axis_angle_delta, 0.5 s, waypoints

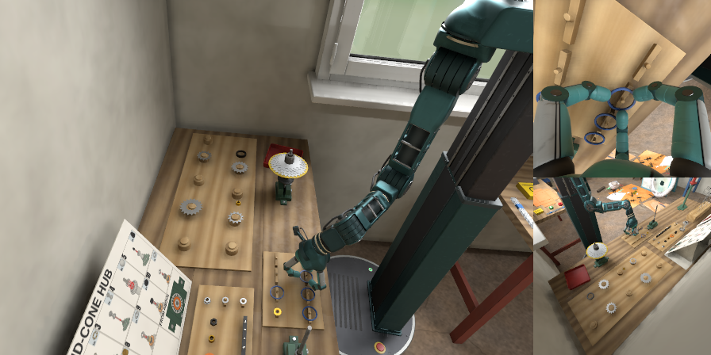R 328 270 20, 0 0 -100, -99 -12 0, 36, tips 0 -27 136, 23 13 136, -23 13 136. Base. Camera 468 869 914, 3 -75 -66, -99 -13 11

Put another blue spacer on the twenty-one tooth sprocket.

position: 0.9 -3.2 6.4; rotation: 0.03 -0.05 -1.00 3.5; gripper: 2.1; thumb: 0.0 0.6 -0.3; index: -0.9 -0.5 -0.6; middle: 0.9 -0.6 -0.6
base: 0.0 0.0 0.0
